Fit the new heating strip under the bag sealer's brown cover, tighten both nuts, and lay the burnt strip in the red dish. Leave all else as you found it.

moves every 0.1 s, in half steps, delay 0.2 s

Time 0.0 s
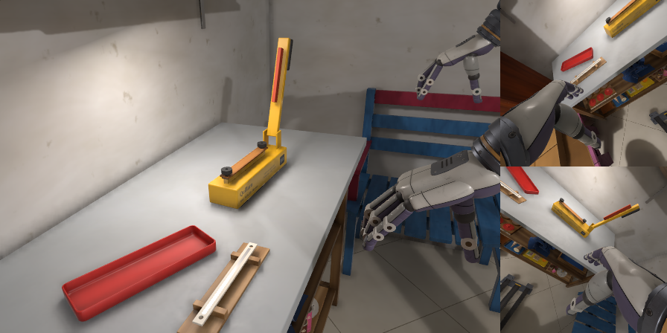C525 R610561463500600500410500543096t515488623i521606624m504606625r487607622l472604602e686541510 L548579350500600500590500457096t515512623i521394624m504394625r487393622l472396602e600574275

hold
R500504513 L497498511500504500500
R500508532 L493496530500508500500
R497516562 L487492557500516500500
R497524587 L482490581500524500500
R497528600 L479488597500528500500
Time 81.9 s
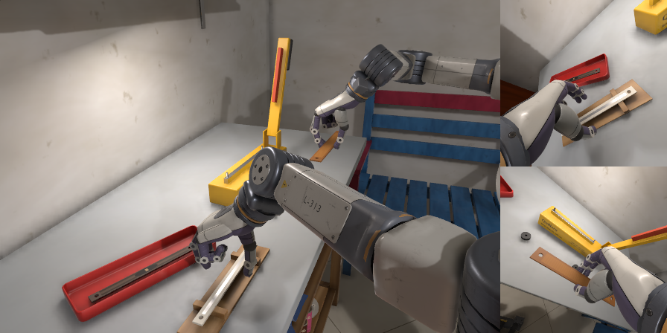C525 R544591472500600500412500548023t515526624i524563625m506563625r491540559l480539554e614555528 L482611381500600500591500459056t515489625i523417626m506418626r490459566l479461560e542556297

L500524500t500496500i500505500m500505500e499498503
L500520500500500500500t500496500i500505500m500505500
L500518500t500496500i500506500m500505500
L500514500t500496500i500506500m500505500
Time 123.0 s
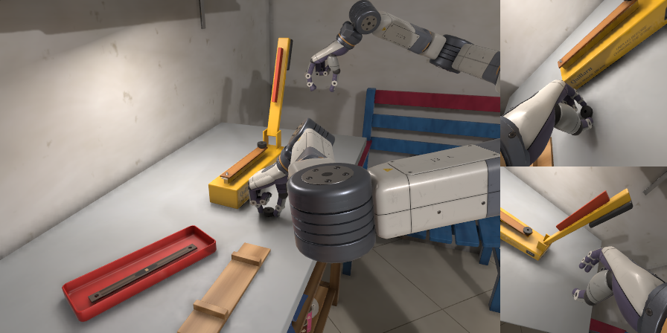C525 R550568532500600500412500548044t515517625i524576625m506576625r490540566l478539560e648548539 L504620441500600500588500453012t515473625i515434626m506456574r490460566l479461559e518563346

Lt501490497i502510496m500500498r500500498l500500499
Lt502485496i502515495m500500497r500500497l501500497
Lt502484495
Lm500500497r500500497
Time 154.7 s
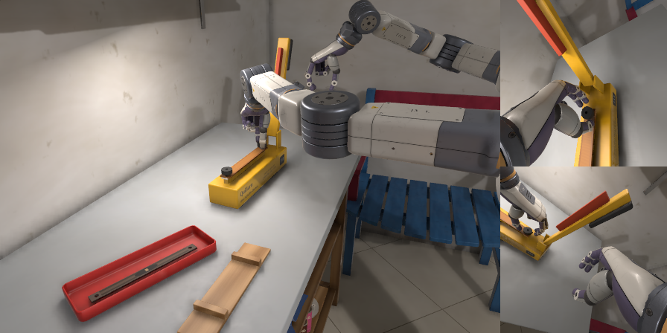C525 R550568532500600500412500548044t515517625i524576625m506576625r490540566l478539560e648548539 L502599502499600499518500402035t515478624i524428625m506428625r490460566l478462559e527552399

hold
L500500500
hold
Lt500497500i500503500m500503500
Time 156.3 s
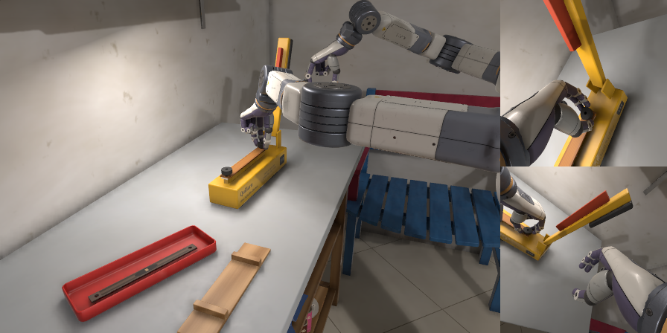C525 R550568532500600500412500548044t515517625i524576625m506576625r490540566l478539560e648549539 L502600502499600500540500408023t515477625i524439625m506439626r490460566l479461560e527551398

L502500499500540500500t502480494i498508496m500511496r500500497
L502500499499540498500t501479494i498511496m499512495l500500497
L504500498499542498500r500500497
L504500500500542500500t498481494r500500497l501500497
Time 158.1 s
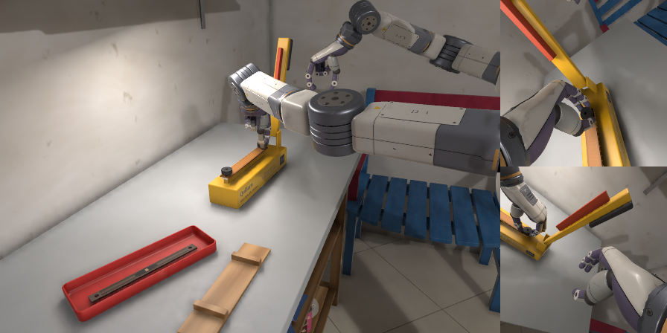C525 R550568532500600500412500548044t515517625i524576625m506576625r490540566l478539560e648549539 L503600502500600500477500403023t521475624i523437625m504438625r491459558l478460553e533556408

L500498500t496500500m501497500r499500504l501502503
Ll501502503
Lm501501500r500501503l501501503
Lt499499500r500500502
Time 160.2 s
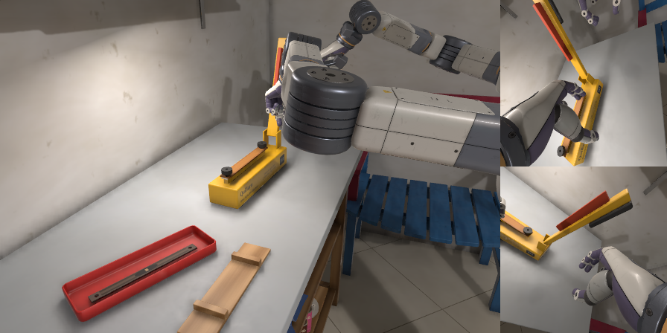C525 R550568532500600500412500548044t515517625i524576625m506576625r490540566l478539560e648549539 L519580475500600500525500403080t515501624i524405626m506406626r490460566l479461559e518539369

hold
hold
hold
hold
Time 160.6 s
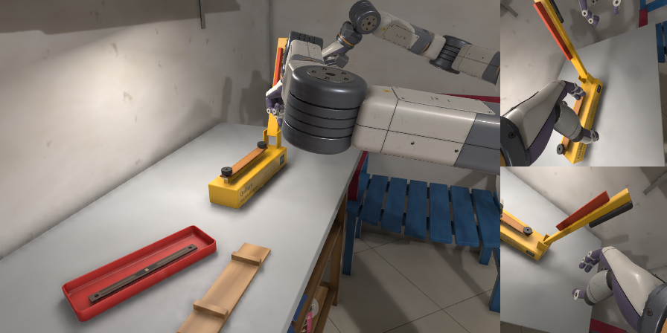C525 R550568532500600500412500548044t515517625i524576625m506576625r490540566l478539560e648549539 L519580475500600500525500403080t515501624i524405626m506406626r490460566l479461559e518539369

hold
hold
hold
hold
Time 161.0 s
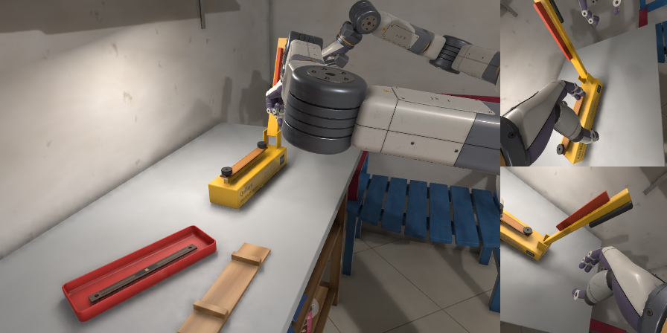C525 R550568532500600500412500548044t515517625i524576625m506576625r490540566l478539560e647549539 L519580475500600500525500403080t515501624i524405626m506406626r490460566l479461559e518539369

done
